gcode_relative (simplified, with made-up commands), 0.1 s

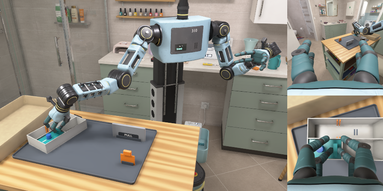R 267 -744 83, -41 -34 -85, -61 79 -3, 26, tips 19 -21 131, 19 21 131, -19 12 133, -19 -11 133. L 415 170 321, 32 -95 -7, -95 -32 0, 112, tips 19 66 131, 19 -66 131, -19 -66 131, -19 66 131. Base. Camera 1293 -687 687, -85 31 -43, 35 94 -1

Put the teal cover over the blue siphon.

T1 G91 G1 X0.0 Y0.0 Z3.9 A0.0 B0.0 C0.0 S26.5
T1 M100 (thumb) 0.0 -1.0 0.0
T1 M100 (middle) 0.0 5.6 1.5
T1 M100 (ring) 0.0 -5.6 1.6
